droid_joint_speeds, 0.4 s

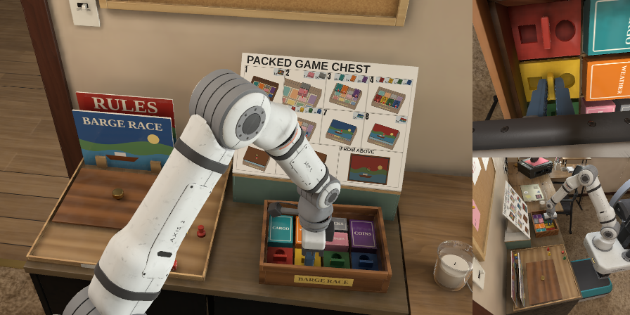R joints 42 35 113 1 32 -136, 423 -326 38, 0 1 -100, 100 6 0, 10. Torso joints 439. Base. Camera -395 -282 1007, 76 12 -64, 15 -99 0

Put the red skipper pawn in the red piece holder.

[0.00, -0.04, 0.00, 0.00, 0.04, 0.00, 0.80, 0.000, 0.000, 0.000, 0.000]
